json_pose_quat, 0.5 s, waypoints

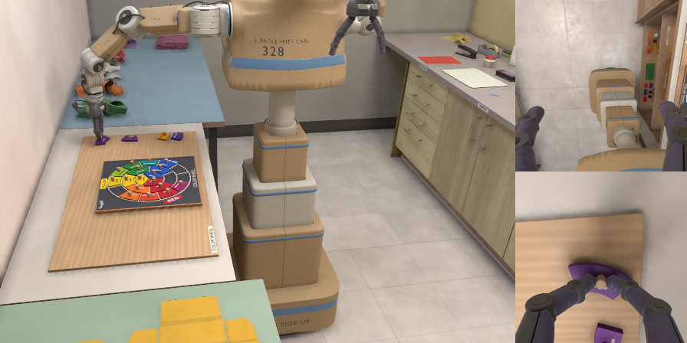R -152 -688 35, 0 0 -100, -99 11 0, 10, tips 0 -14 146, 0 13 147. L 394 109 508, 0 0 -100, 0 -100 0, 126, tips 0 75 146, 0 -74 147. Base. Camera 1718 -435 897, -85 17 -49, 18 98 3
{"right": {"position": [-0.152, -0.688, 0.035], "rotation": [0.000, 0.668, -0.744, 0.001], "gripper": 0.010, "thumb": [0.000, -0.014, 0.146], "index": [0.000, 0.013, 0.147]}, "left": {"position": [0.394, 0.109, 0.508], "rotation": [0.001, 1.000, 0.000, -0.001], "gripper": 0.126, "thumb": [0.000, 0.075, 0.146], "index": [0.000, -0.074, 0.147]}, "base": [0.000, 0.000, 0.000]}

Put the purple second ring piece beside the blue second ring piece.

{"right": {"position": [-0.128, -0.671, 0.080], "rotation": [0.001, 0.595, -0.803, 0.000], "gripper": 0.000, "thumb": [0.000, 0.002, 0.139], "index": [0.000, -0.010, 0.135]}}
